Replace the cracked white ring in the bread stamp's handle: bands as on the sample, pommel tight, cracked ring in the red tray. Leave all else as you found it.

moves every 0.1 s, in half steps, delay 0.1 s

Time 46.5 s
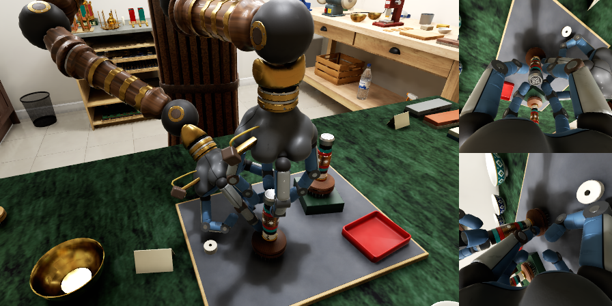C534 R513617356557562446513559580014t500500678i535500632m500534632r466500632e389531441 L519592350500600500401500512045t500533679i532500679m500468679r468500678e474520446

L499498503500594500500
L501498502500594500500e518510495
L500498504500594500500
L499498503500596500500
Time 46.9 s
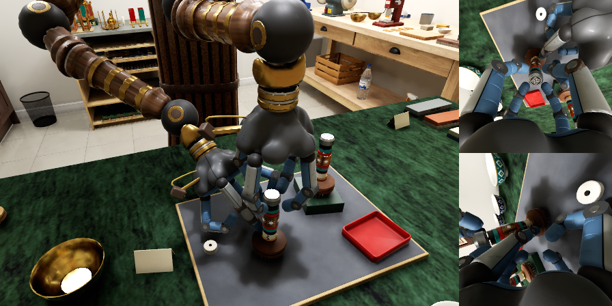C534 R513616356557562446513559580014t500500678i535500632m500534632r466500632e389531441 L519592350500600500428500569045t500533679i532500679m500468679r468500678e475523446

L499500503500596500500e518510495
L501500504500594500500
L501498502500594500500
L501498504500594500500e519512495
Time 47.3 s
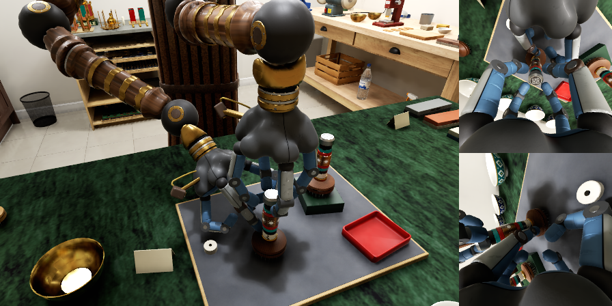C534 R513616356557562446513559580014t500500678i535500632m500534632r466500632e389531441 L518592350500600500503500600045t500533679i532500679m500468679r468500678e477527447

L501498504500594500500
L499498503500596500500
L501498502500596500500e520510496
R501504502 L499500503500594500500
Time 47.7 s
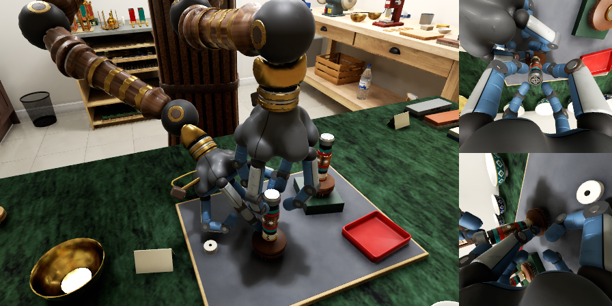C534 R513616356557562446513559580014t500500678i535500632m500534632r466500632e389531441 L519592350500600500563500578045t500533679i532500679m500468679r468500678e479530447

R501510502 L499498503500594500500
R501510502 L501498504500594500500t500495500i495500500m500504500r504500500e520510496
R501510502 L501500504498594501500t500489500i490500500m500510500r510500500
L500500500498586501500t500498499i496500499m500503499r503500499
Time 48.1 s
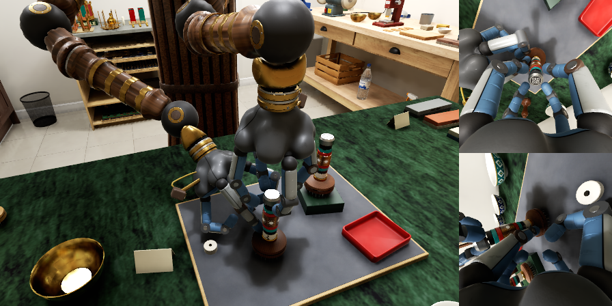C534 R513617356557561446513559580015t500500678i535500632m500534632r466500632e390531442 L519592350500600500599500515043t500531679i532500679m500468679r468500679e481533447

L501500502500550500500t500493496i489500495m500511495r511500495
L501500502t500499500i496500500m500504500r503500500
L501498502500502500500t500502501i503500501m500501501r497500501
L501498502500500500500t500498499i497501498m500503499r504500498
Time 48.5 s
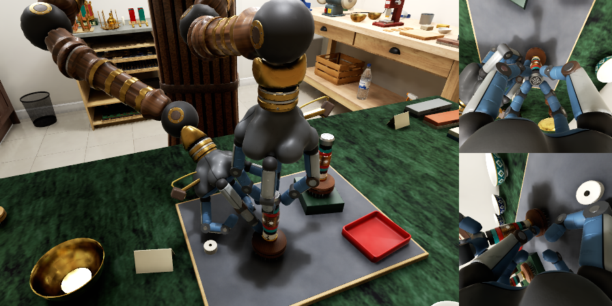C534 R513617356558561446513559580015t500500679i535500632m500534632r466500632e390532442 L519592350500600500597500475029t500525678i524500678m500476677r475500678e483536448

L501500502500490500500t500492495i487501493m500511493r513500493
L501500502500454500500t500487492i481500489m500518489r519500489e497482493
Rt500500501 L500498500500418500500t500488494i483500491r518500491
L498498501500406500500m499516491r517501491
